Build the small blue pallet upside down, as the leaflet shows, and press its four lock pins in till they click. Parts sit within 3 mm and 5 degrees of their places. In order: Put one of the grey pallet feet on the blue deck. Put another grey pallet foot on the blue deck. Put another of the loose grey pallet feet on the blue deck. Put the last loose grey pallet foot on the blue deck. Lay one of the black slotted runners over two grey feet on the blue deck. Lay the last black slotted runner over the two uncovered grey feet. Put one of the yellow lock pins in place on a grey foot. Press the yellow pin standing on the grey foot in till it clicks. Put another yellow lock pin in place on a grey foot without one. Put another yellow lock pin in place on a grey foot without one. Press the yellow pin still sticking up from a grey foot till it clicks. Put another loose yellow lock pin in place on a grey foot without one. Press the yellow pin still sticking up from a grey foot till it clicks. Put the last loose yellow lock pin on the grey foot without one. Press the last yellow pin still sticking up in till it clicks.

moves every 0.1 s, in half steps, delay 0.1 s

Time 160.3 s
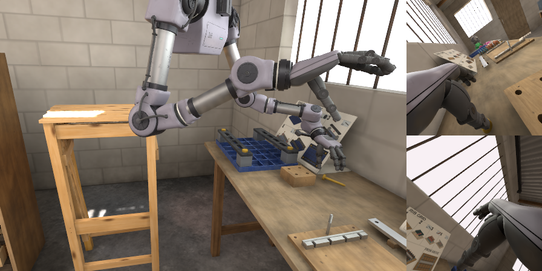C518 R576516367575556465558419495096t515488623i526605624m505606625r484606622l460602603e460545414 L630602469504593463469536588083t515502624i525404626m505404625r489460566l473462559e549542526

L483490548523470544500t500489500i499511500m500511500
L486498540518474536500t500489500i499511500m500511500
L493502523510486521500t500489500i499510500m500511500
Lt500490500i499511500m500511500
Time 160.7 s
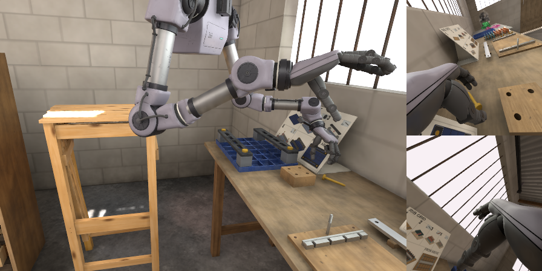C518 R576516367575556465558419495096t515488623i526605624m505606625r484606622l460602603e460545414 L627599478481595476445510583057t515490625i524418626m505417625r489460566l473462559e546543528

Lt500491500i499511500m500512500
Lt500491500i499511500m500511500
Lt500491500i499506500m500505500
Lt500496500i500504500m500504500
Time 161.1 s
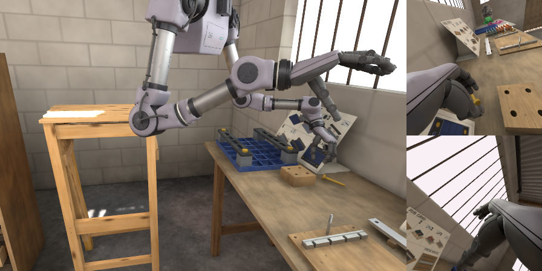C518 R576516367575556465558419495096t515488623i526605624m505606625r484606622l460602603e460545414 L626599479478595477443507582032t515478625i522431626m505432626r489460566l473462559e547543528

Lt500496500
Lt500497499i500503499m500503499 B500499499
Lt500498500i500501500m500501500 B500495489
B499487473
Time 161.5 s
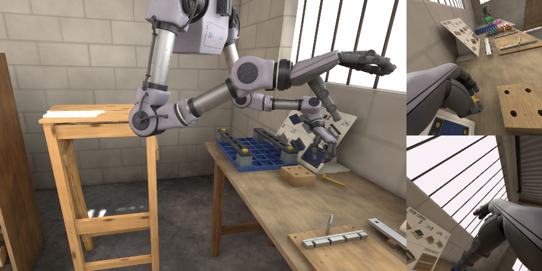C518 R576516367575556465558419495096t515488623i526605624m505606625r484606622l460602603e460545414 L626599479479595477443507582022t515472625i522435626m505435625r489460566l473462559e547543528

Li500499500m500499500 B498479455
B497473442
B497471436
B497472440
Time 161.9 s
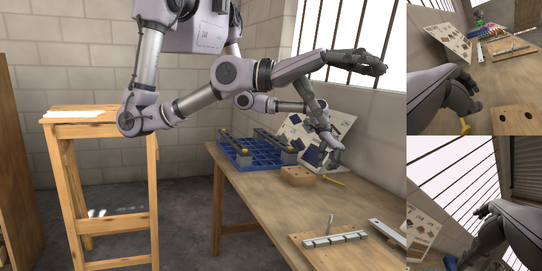C518 R560516351571556457557419488096t515488623i526605624m505606625r484606622l460602603e450545411 L622599457476595480452507588021t515472625i522435625m505435625r489460566l473462559e549543515

B498477450
B499484466
hold
hold
